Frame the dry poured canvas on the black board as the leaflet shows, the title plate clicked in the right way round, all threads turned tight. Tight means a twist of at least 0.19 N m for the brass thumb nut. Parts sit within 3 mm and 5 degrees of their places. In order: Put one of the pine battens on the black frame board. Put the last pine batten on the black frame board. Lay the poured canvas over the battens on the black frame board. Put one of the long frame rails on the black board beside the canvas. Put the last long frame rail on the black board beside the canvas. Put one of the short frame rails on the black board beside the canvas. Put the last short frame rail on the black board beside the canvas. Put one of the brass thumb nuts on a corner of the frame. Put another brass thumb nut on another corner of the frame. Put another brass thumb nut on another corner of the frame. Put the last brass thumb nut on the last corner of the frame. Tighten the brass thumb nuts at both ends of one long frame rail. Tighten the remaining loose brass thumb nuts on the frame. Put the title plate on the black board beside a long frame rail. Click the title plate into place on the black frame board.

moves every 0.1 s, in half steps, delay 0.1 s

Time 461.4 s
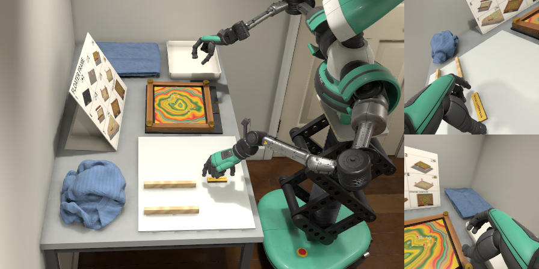C539 R516781725461590483430483569032t515524624i524570625m506570625r490540566l479539559e616732773 L536811582499599513599500511058t515503625i515403625m506456575r490460566l478461559e627747527

R487502494492522525500e476504491
R489506494494522527500
R489506494496520529500
R489512492496518527500
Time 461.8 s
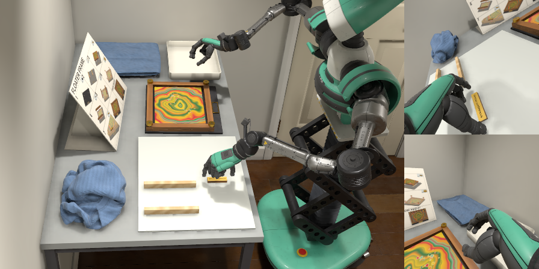C539 R513781724442580485446476581032t515524624i524570625m506570625r490540566l479539559e612733772 L536812582498599512599500511058t515503625i515403625m506456575r490460566l478461559e627747527

R487518492496516527500
R491516495499510520500
R498508498499504508500
R500502500
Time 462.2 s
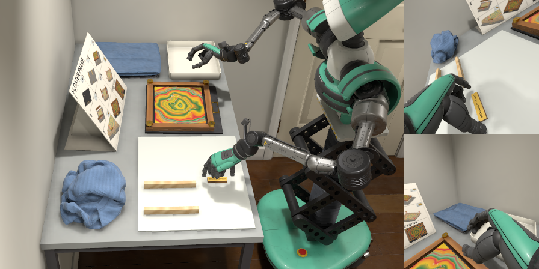C539 R510784723426567490461469587032t515524624i524570625m506570625r490540566l479539559e606737769 L536812582499599512599500511058t515503625i515403625m506456575r490460566l478461559e627747527

hold
hold
L500504500502502498500
L500510500504504497500
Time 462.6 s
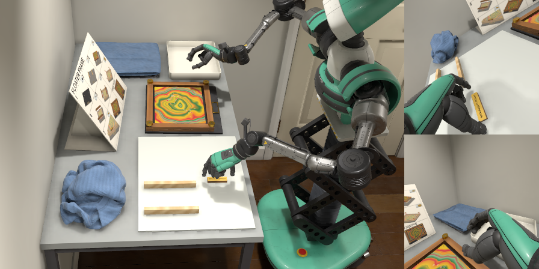C539 R510784723426567491461470587032t515524624i524570625m506570625r490540566l479539559e605737769 L536812583498599513599500511058t515503625i515403625m506456575r490460566l478461559e627747527

L500514502
L500518500
L500520500
L500520500
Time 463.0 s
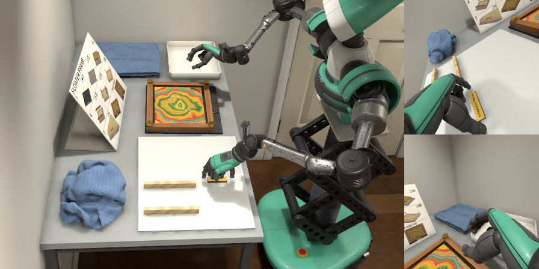C539 R510784723426567490461470587032t515524624i524570625m506570625r490540566l479539559e605737769 L536815583500599514600499509058t515503625i515403625m506456575r490460566l478461559e627748527

L500512500
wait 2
Lt500499500i500503500
Lt500497500i500505500
Lt500497500i500505500
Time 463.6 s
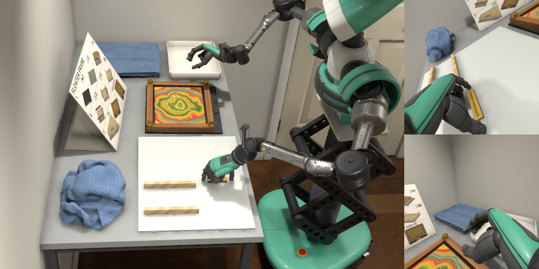C539 R510784723426567490461470587032t515524624i524570625m506570625r490540566l479539559e605737769 L536817583500599514600499509057t515503625i515404625m506456575r490460566l478461559e626749527

Lt500497500i500505500
Lt500497500i500505500
Lt500497500i500505500
Lt500497500i500505500
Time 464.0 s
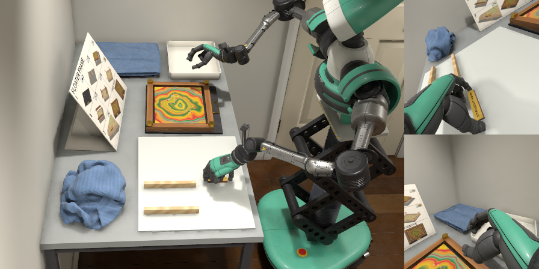C539 R510784723426567490461470587032t515524624i524570625m506570625r490540566l479539559e605737769 L536817583500599514600499509049t515498625i515412625m506456575r490460566l478461559e626749527

Lt500497500i500505500
Lt500501500i500501500
Lt500495500i500506500m500500498r500500499
Lt500489500i501511499m500500497r500500497l501499498
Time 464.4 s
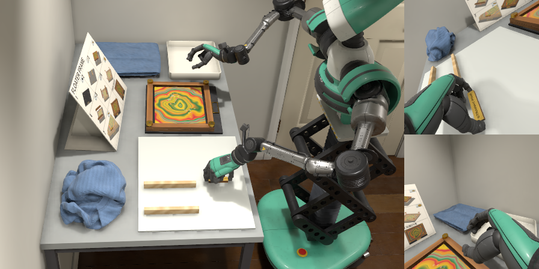C539 R510784723426567490461470587032t515524624i524570625m506570625r490540566l479539559e605737769 L536817583500599514600499509047t515497625i515415625m506456575r490460566l478461559e626749527

Lt500485500i501514499m500500497l501499497
Lm500500497r500500497
Lt501484500i501515499m500500497r500500497l501500498
Lm500500497r500500497l500500498
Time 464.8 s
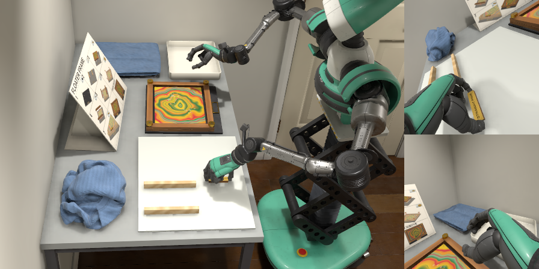C539 R510784723426567490461470587032t515524624i524570625m506570625r490540566l479539559e605737769 L536817583500599514600499509045t515496625i515416625m506456571r490460563l479460556e626749527

Lm500500497r500500497l500500498
hold
Lm500500497r500500497l500499498
hold
L502494500m500500497r500499498l500499498e498492498
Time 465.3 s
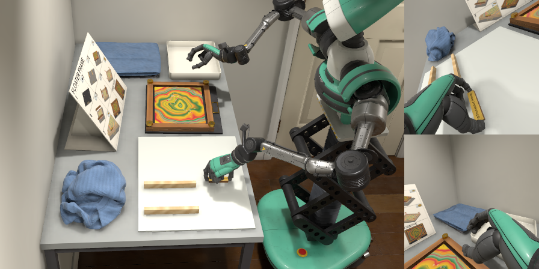C539 R510784723426567490461470587032t515524624i524570625m506570625r490540566l479539559e605737769 L536817583500599514600499509045t515496625i515416625m506456567r490460559l479460554e626749527

L500470500e499484496
L500444500e503478493
L500428502m500499499r499499499l500499499
L502428502
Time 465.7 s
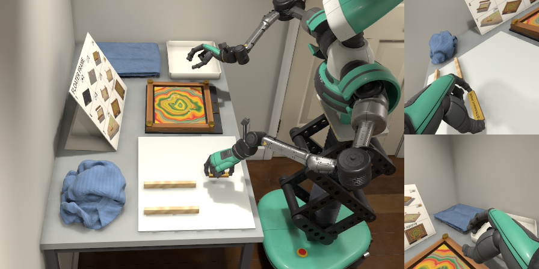C539 R510784723426567490461470587032t515524624i524570625m506570625r490540566l479539559e605737769 L536809583500599514600499509045t515496625i515416625m506456564r490459557l478459552e627746527

L502454500
Lr500499499
hold
hold
hold
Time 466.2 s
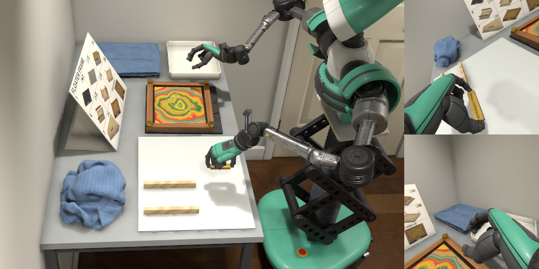C539 R510784723426567490461470587032t515524624i524570625m506570625r490540566l479539559e605737769 L536801583500599514600499509045t515496625i515416625m506455563r490458556l478458551e627743526

L500498500
B506495501
B515488501
B523480502
B527477502
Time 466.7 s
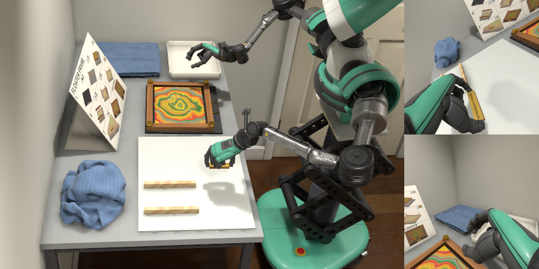C539 R508783723426566491461469587032t515524624i524570625m506570625r490540566l479539559e602737770 L534801584499599515600500510045t515496625i515416625m506455563r490458556l478458551e625743527

B527477502
B521483501
B511491501
hold
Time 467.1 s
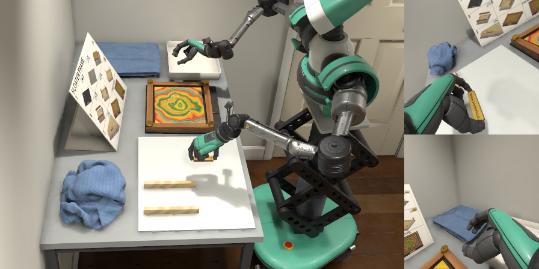C539 R493785732427567490460470587032t515524624i524570625m506570625r490540566l479539559e589737778 L520802592500599514599498510045t515496625i515416625m506455563r490458556l478458551e613743535

hold
hold
hold
hold
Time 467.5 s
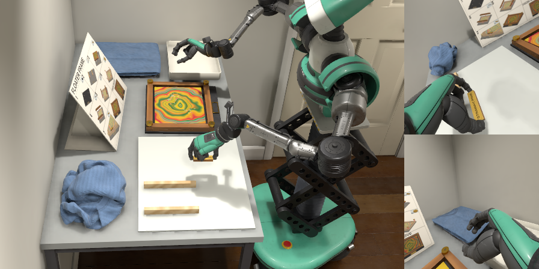C539 R494784731426567490461469587032t515524624i524570625m506570625r490540566l479539559e589737778 L521801591499599514599499510045t515496625i515416625m506455563r490458556l478458551e613743535

hold
hold
hold
hold
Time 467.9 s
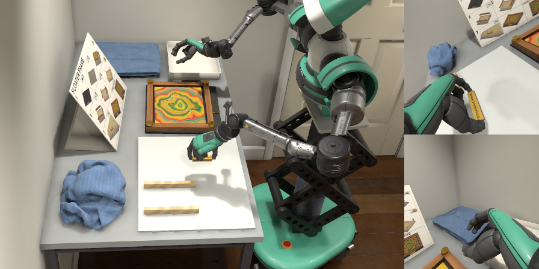C539 R493785732426567490461470587032t515524624i524570625m506570625r490540566l479539559e589737778 L520801592500599514599499510045t515496625i515416625m506455563r490458556l478458551e612743536

L501500506500502500500
L505500532500512500500
L509500559500522500500
L511502577500530500500
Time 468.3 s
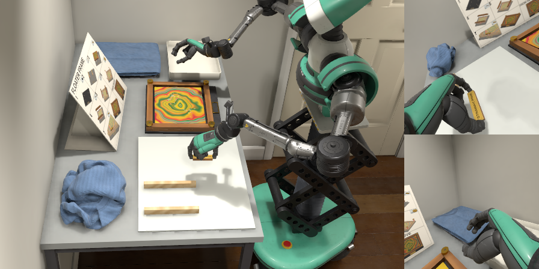C539 R493784732426567490461470587032t515524624i524570625m506570625r490540566l479539559e589737778 L521801595500599514600499506045t515496625i515416625m506455563r490458556l478458551e612743536

L514502583500534500500
L514502583500536500500
L512502579500536500500
L511502575500536500500e463506522
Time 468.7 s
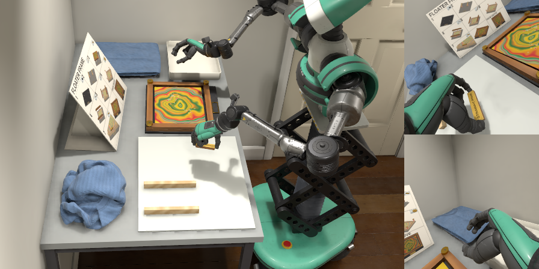C539 R493784732426567490461470587032t515524624i524570625m506570625r490540566l479539559e589737778 L524802612504599513598499482045t515496625i515416625m506455563r490458556l478458551e605747540

L511500573500536500500e463504524
L511500573502536500500e463506526
L510500571502536500500
L512500571500536500500t502484500r500499500
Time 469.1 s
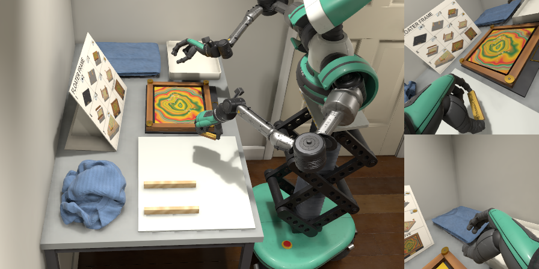C539 R493784732426567490461470587032t515524624i524570625m506570625r490540566l479539559e589737778 L526802626507599512591498459045t515496625i515416625m506455563r490458556l478458551e597748545

L512502571500534500500
L510502571502534500500
L510500569502536500500
L510500569500536500500
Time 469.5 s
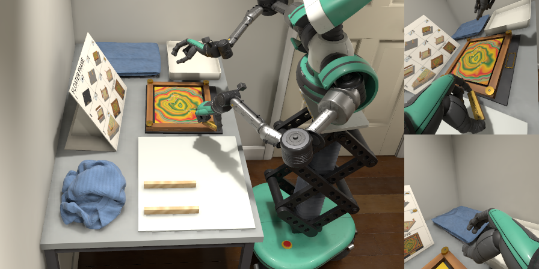C539 R493784732426567490461470587032t515524624i524570625m506570625r490540566l479539559e589737778 L528803642511599510577498436045t516496625i515416625m506455563r490457556l478458551e588751553

L510500571500536502500
L512500571500536502500e461502550
L513502573500534500500e461500554
L513502575502534500500
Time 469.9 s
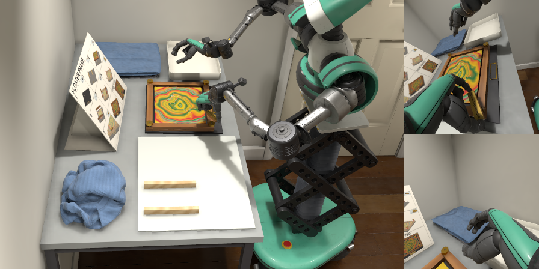C539 R493784732426567490461470587032t515524624i524570625m506570625r490540566l479539559e589737778 L530803657512599507556498417045t516496625i515416625m506455563r490457556l478458551e579752563

L511502577502536500500
L514504579500536500500
L514508581500536500500
L514516581500532500500
